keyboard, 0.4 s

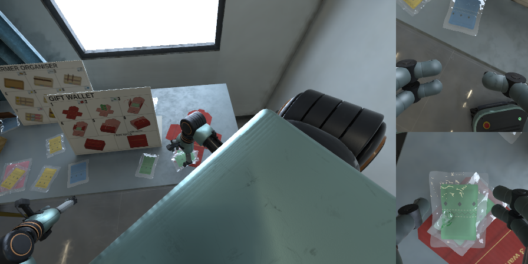R -82 711 286, -28 95 -13, -54 -5 84, 71, tips 0 -46 145, 12 42 145, -12 42 145. L -468 614 69, -29 82 49, 86 0 51, 40, tips 0 29 130, 12 -28 131, -12 -28 131. Base. Camera 1548, 0 87 50, 100 0 0

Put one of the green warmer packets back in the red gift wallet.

R> a1 f4 w1 e1 x5 thumb 0 4 -1 index 0 -2 0 middle 0 -1 0
